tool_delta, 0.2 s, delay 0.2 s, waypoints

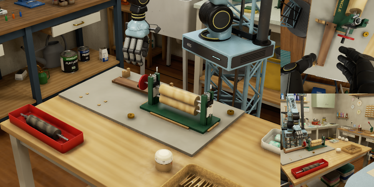R -21 745 1753, 0 100 0, -47 0 -88, 69, tips 0 -48 176, 30 44 178, 0 44 177, -30 44 178. Base. Camera 936, -1 47 88, 100 2 0

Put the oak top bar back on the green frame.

R481487580500499522501t500500500i500501500m500501501r500501501 B500500500
